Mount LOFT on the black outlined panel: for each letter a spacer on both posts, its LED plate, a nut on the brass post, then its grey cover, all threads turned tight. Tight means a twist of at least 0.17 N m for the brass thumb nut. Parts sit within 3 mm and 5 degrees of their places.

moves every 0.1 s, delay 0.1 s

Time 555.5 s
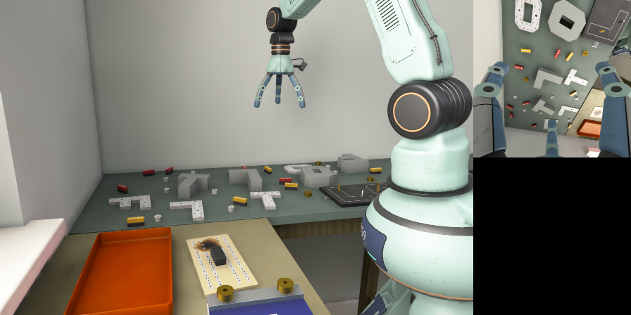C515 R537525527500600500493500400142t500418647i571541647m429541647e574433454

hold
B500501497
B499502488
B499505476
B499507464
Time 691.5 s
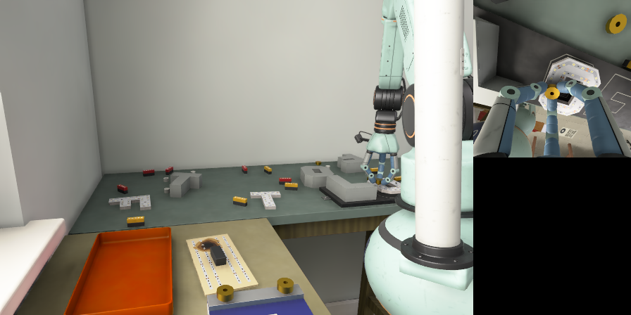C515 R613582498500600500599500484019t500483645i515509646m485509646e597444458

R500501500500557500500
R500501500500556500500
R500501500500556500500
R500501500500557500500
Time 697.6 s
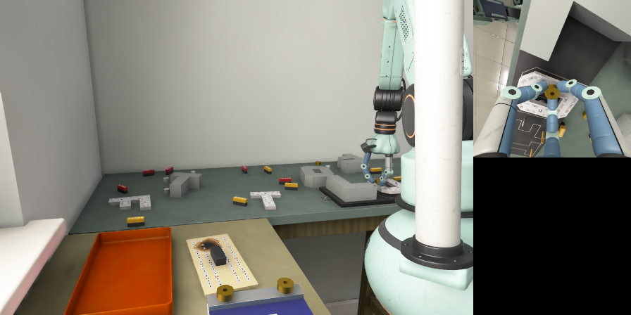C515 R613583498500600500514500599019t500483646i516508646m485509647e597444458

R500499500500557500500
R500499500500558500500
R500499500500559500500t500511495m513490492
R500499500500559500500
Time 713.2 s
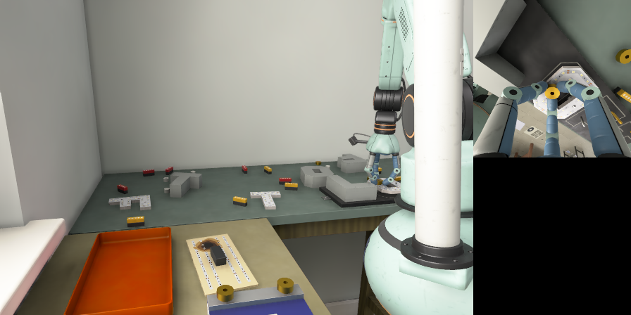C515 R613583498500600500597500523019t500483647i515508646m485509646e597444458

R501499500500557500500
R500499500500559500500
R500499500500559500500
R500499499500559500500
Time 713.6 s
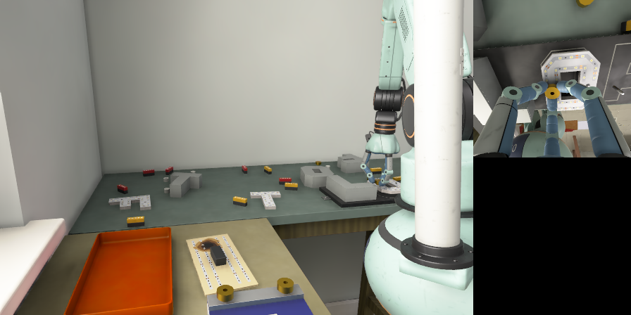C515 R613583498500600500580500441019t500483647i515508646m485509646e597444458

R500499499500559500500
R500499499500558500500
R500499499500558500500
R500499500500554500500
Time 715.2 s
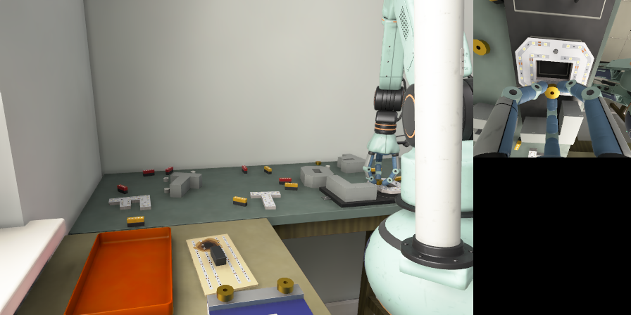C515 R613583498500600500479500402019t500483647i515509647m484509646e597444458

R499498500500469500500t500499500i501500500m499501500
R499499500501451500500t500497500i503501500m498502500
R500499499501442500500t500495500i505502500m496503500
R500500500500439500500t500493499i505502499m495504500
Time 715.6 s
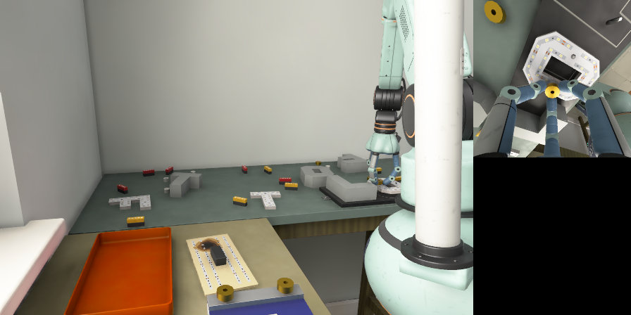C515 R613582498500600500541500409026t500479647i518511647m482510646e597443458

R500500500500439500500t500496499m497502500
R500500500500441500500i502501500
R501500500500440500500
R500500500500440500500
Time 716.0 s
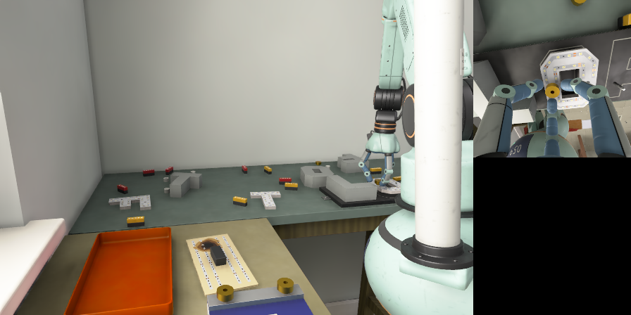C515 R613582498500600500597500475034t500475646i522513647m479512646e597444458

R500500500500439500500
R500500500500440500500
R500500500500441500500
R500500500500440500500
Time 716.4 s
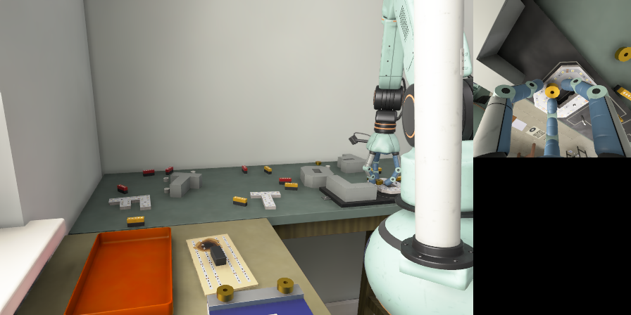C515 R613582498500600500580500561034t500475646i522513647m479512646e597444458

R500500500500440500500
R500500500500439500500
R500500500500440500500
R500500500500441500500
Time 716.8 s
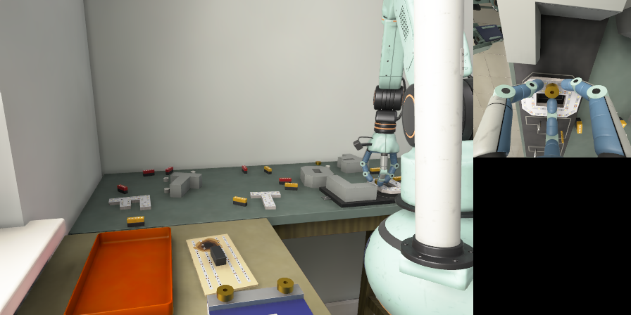C515 R613582498500600500502500600034t500475646i522513647m479512646e597444458

R500500500500440500500
R500500500500441500500
R500500500500440500500
R500500500500440500500
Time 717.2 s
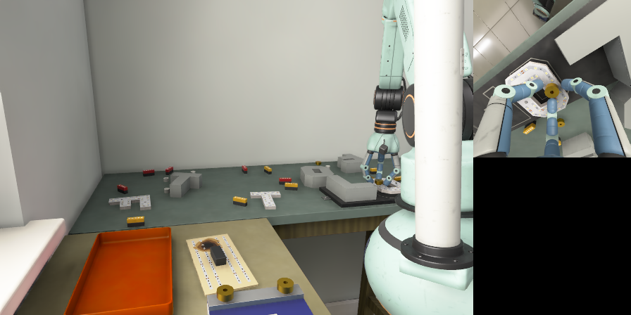C515 R613582498500600500423500564034t500475646i522513647m479512646e597444458

R500500500500440500500
R500500500500441500500
R500500500500439500500
R500500500500439500500
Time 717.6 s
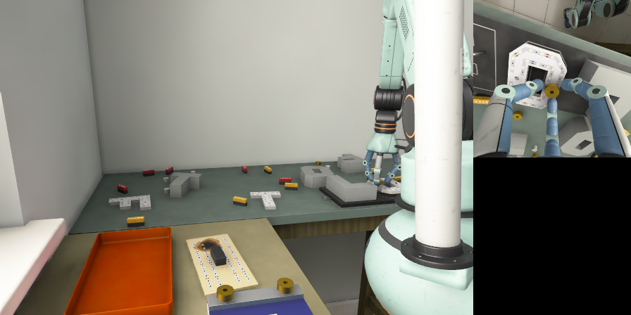C515 R613582498500600500402500480034t500475646i522513647m479512646e597444458

R500500500501439500500
R500500500501444500500
R500500500500465500500
R500500500500487500500
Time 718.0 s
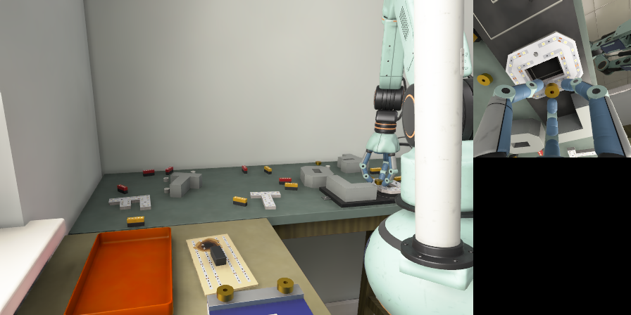C515 R613582498500600500443500418034t500475646i522513647m479512646e597444458

hold
hold
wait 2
R500501500
hold
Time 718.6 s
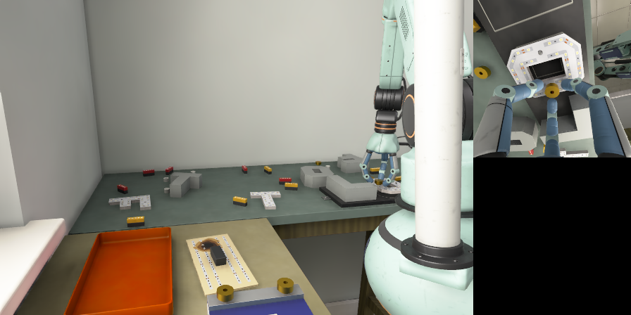C515 R613582498500600500443500418034t500475646i522513647m479512646e597444458

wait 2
Rt500504500i496497500m504498500
R500500500500501500500
R500500500500503500500t500504500i495497500m504498500
R500501500500506500500t500504500i495498500m504497500
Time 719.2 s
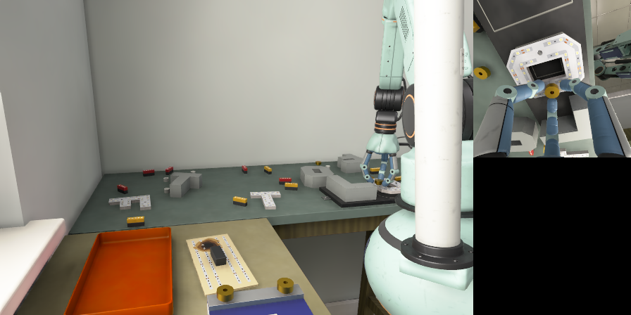C515 R613582498500600500442500418027t500479646i519510647m482511647e597444458

R500501500500514500500t500504500i495498500m504497500
R500500500500525500500t500504500i495497500m504497500
R500500500500540500500t500502499i496498498m503498498
R500500500500552500500t500506497i491495495m509495495
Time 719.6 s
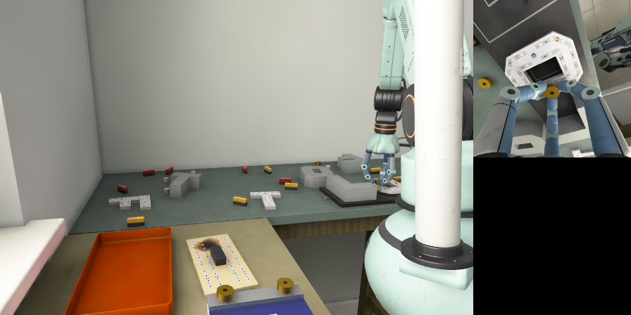C515 R613582498500600500421500438021t500481647i516509648m484510648e597444458

R500500500499558500500t500510495i486493491m513492492
R500500500499560500500i485493492m513492492
R500500500500561500500
R500499500500561500500i486493493
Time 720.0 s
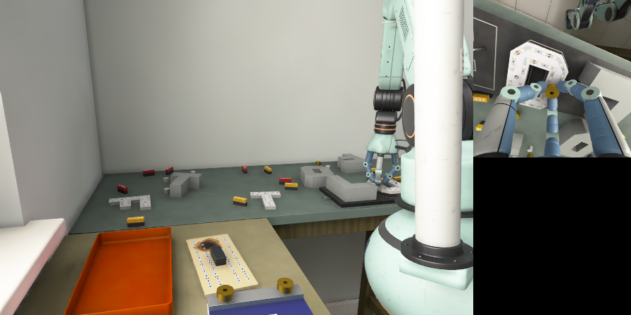C515 R613583498500600500402500520019t500482646i515508646m485509646e597444458

R500499500500560500500
R500499500500559500500
R500499500500561500500
R500499500500561500500
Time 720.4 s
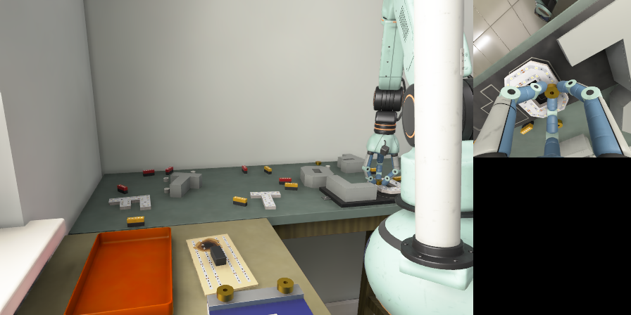C515 R613583498500600500454500589019t500482646i515508646m485509646e597444458

R500499500500560500500
R500499500500559500500
R500499500500559500500
R500499500500559500500
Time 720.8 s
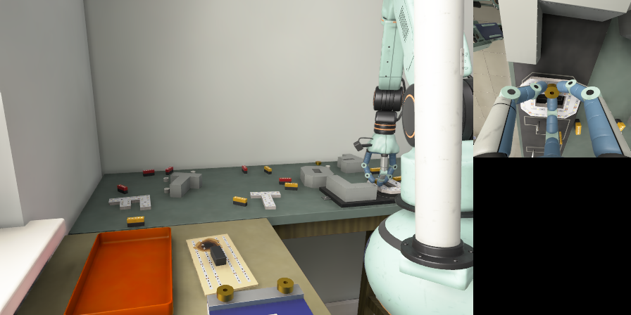C515 R613583498500600500541500591019t500482646i515508646m485509646e597444458

R500499500500560500500
R500499499500560500500
R500499499500559500500
R500499500500560500500
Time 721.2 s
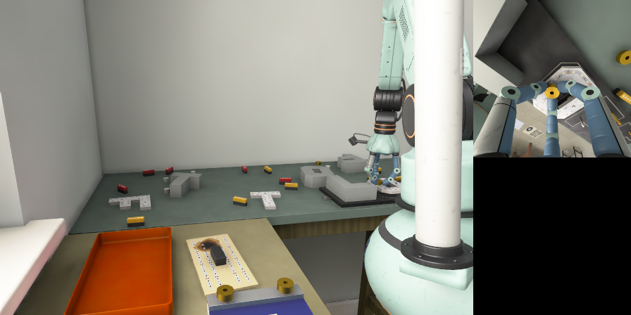C515 R613583498500600500597500525019t500482646i515508647m485509646e597444458

R500499500500561500500m512492494
R500499500500560500500
R500499500500559500500
R500499500500559499500
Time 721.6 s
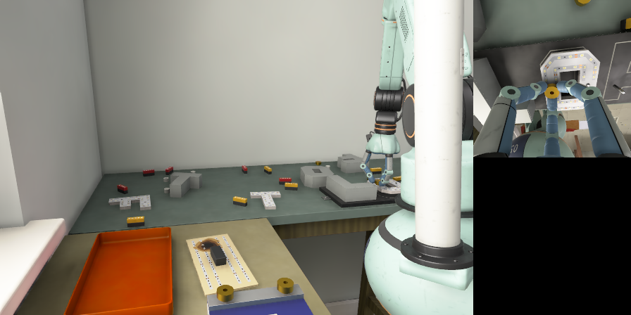C515 R613583498500600500579500439019t500482646i515508646m485509646e598444458

R499499500500559499500
R499499500500556500500
R500499500500536500500
R500499500500513500500
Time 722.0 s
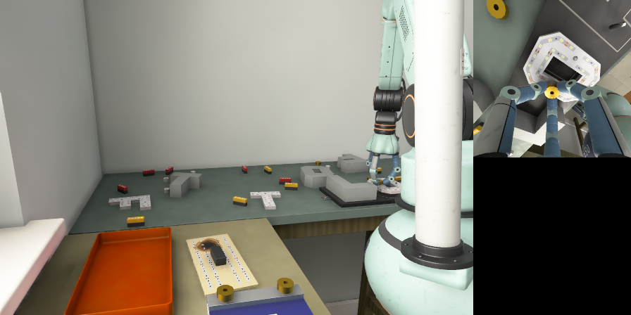C515 R613583498500600500509500400019t500482646i515508647m485509646e597444458

hold
hold
R500499500500499500500t500505498i493497497m506496497
R500499500500498500500t500501500i500500501m501500500
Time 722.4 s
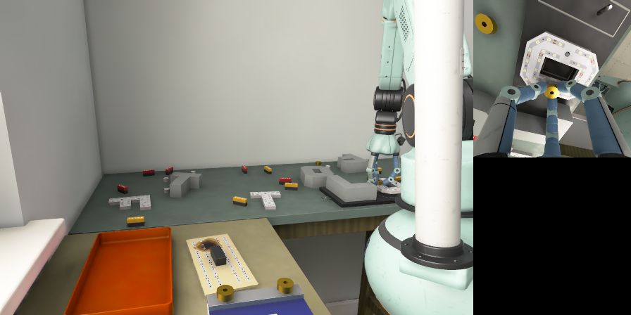C515 R613583498500600500505500400019t500482646i515508647m485509646e597444458

R500499500500495500500t500498500i502501500m498501500
R500500500500488500500t500496500i503502500m497502500
R500500500500472500500t500494500i505503499m495503500
R500500500500455500500t500496500m496502500
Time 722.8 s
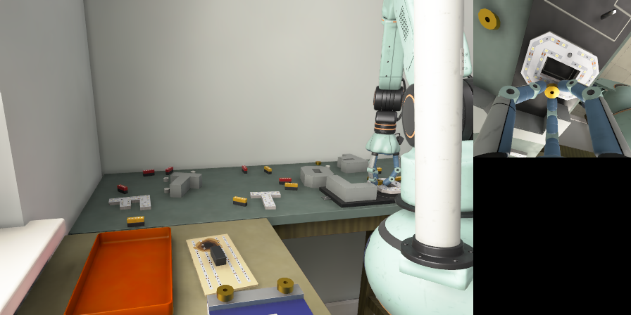C515 R613583498500600500519500402025t500479646i518510647m482510647e597444458

R500500500500448500500
R500500500500446500500
R500500500500447500500
R500500500500446500500
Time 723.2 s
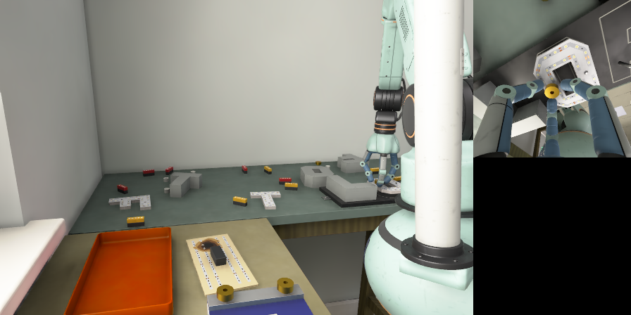C515 R613583498500600500583500444033t500476646i521512647m479512647e597444458

R500500500500447500500
R500500500500447500500
R500500500500445500500
R500500500500447500500
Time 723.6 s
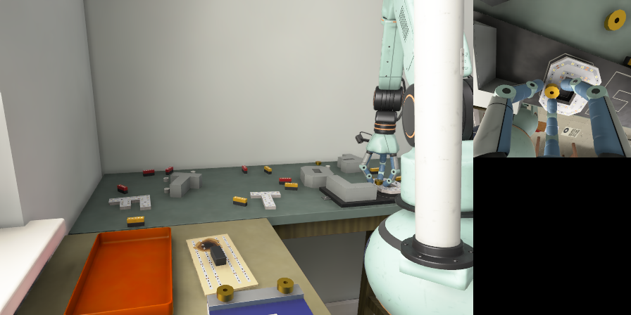C515 R613583498501600500598499520033t500476646i521512647m479512647e597444458

R500500500500446500500
R500500499500446500500
R500500499500447500500
R500500500500447500500
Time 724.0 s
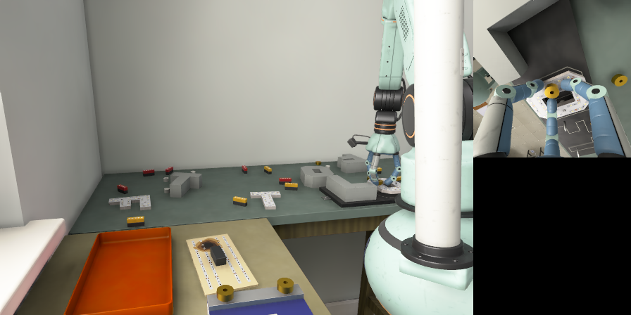C515 R613583498500600500553499585033t500476646i521512647m479512647e597444458

R500500500499446500500
R500500500499450500500
R500500500500469500500
hold
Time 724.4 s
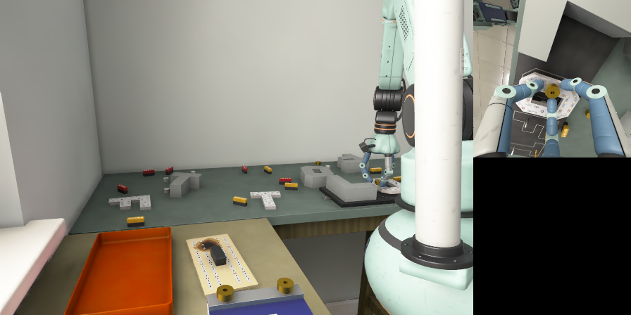C515 R613583498500600500482500598033t500476646i521512647m479512647e597444458

R500500500500498500500
hold
hold
Rt500504500i496497500m505497500
hold
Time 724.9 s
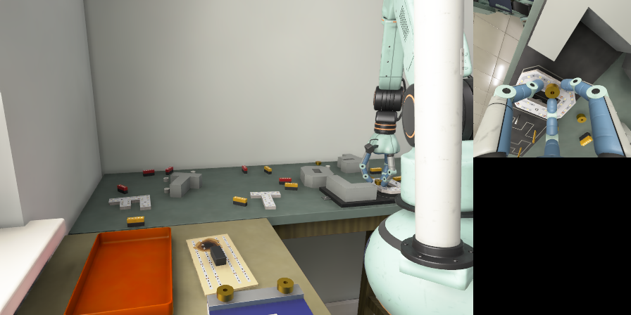C515 R613583498500600500478500597033t500476646i521512647m479512647e597444458

Rt500504500i495497500m505497500
Rt500504500i495498500m505497500
Rt500504500i495498500m501500500
Rt500504500i499500499
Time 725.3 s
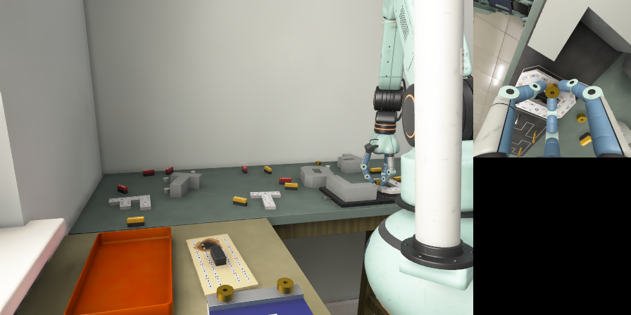C515 R613583498500600500478500597022t500481647i517509647m484509648e597444458

Rt500507497i489494494m512493494
Rt500514493i480488488m522488487
R500500501500502500500t500515492i479487487m523487486
R500500500500508500500
R500500500500518500500t500515492
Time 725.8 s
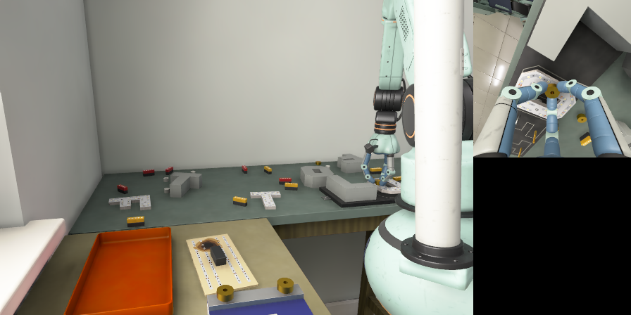C515 R613583498500600500480500598018t500483646i515508646m485508647e597444458

R500500500500533500500i479489488m521488487
R500500500500546500500i478490487m520487487
R500500500500552500500t500516491i477490486m521486486
R500500500500555500500t500518490i474488484m524485484
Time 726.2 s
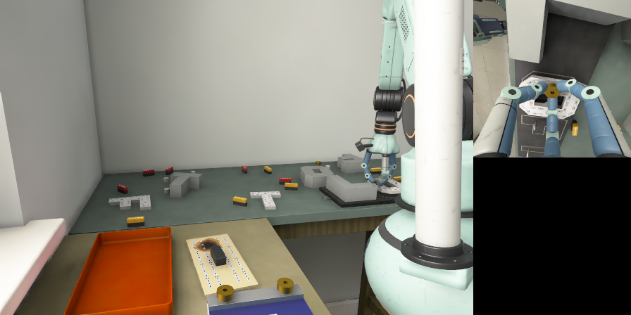C515 R613583498500600500534500594018t500483646i516508646m486509646e597444458

R500500500500554500500t500520488i472486481m526483481
R500500501500552500500t500521488i471486480m528483480
R500499501500545500500
R500499500500537500500
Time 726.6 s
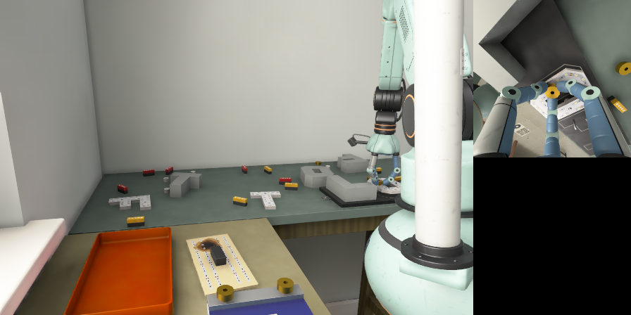C515 R613583498500600500590500543018t500483646i515508646m486509646e597444458

R500500500500526500500t500519489i474488483m525484482
R500499500500519500500t500514493i479491488m519486488
R500499501500514500500
R500500500500511500500m519486487
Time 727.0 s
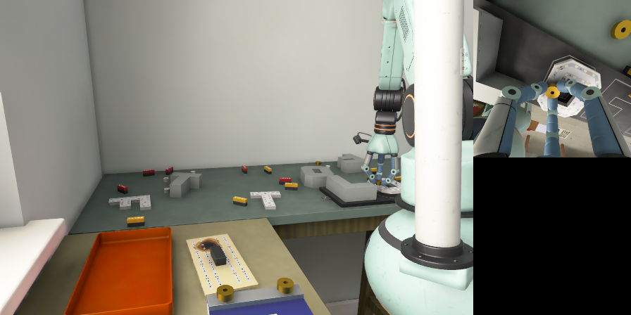C515 R613583498500600500600500507018t500483646i515508646m486509647e597444458

R500500500501510500500t500517491i476490486m523485485
R500500500501510500500t500519489i473488483m525484482
R500499500500510500500t500521487i471487480m527482479
R500499500499510500500
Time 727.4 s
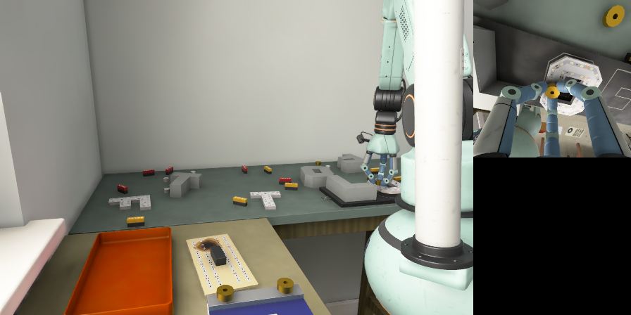C515 R613583498500600500600500492018t500483646i515508646m486509646e597444458

R500500501500510500500t500521488
R500499500500510500500m527482480
R500499500500510500500
R500500500500510500500
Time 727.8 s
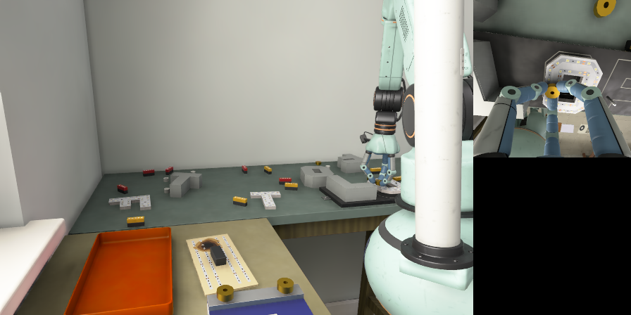C515 R613583498500600500597500477018t500484645i515508646m486509646e597444458

R500499500500510500500
R500499500500510500500
R500499500500510500500
R500499500500510500500
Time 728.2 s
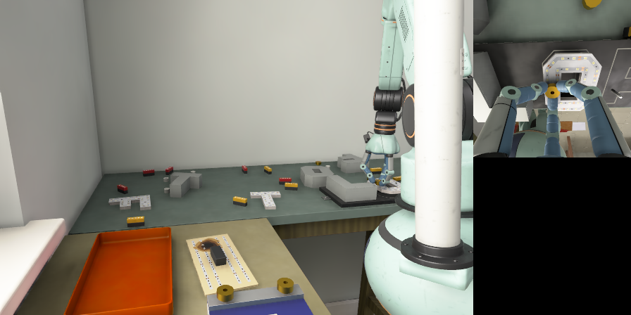C515 R613583498500600500593500463018t500484645i516507646m486509646e597444458

R500499500500510500500i470489480m526480479
R501499500500511500500
R501499500500511500500
R500499500500510500500
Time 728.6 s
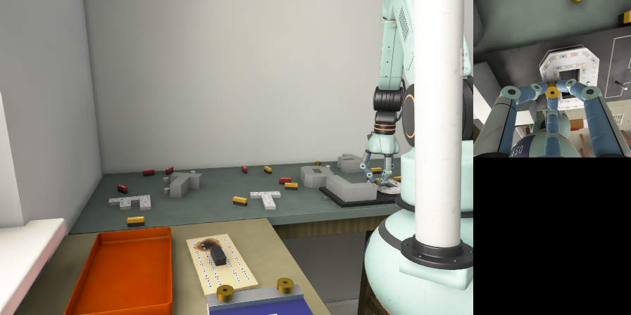C515 R613583498500600500586500449018t500483645i516507646m486509646e597444458

R500499500500510500500
R500499500500510500500
R500499500501510500500i469490480m525479480
R501499500501511500500
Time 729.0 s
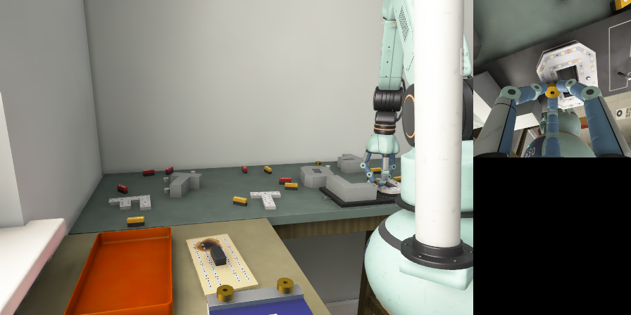C515 R613583498500600500578500437018t500484645i516507646m486509646e597444458

R501499500500511500500
R500499500500510500500
R500499500500510500500
R500499500500511500500
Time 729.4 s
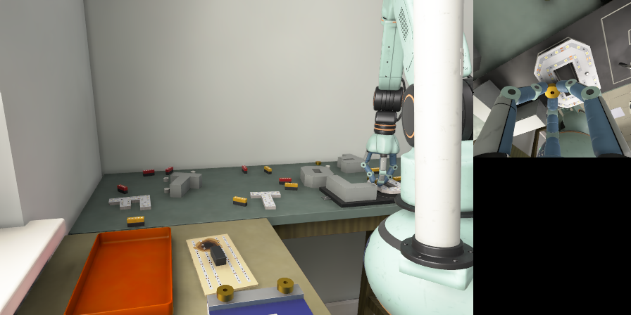C515 R613583498500600500568500426018t500483645i516507646m486509646e597444458

R500499500500511500500i468491480
R501499500500510500500
R501499500500506500500i468492480m524477479
hold
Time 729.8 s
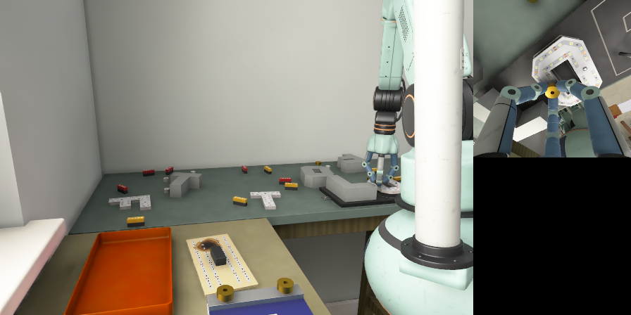C515 R613583498500600500557500418018t500483645i516507646m487510646e597444458

hold
Rt500516492i477490487m520485486
R500498500t500506497i491498496m507493496
R500495500t500499500i501501500m499500500
